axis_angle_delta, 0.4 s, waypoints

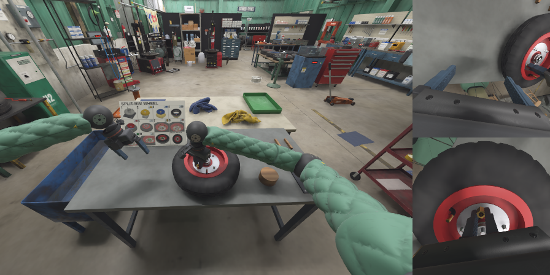R 594 16 886, 0 0 -100, 60 80 0, 16. L 603 302 968, 0 -34 -94, -6 -94 34, 110. Base. Camera 148 1 1427, 77 -4 -63, -5 -100 0

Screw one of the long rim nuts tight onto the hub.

right position: 0.0 -0.1 -0.1; rotation: 0.00 0.00 -1.00 39.8; gripper: 2.7
left position: 0.0 0.0 0.0; rotation: 0.99 -0.13 -0.02 0.1
base: 0.0 0.0 0.0
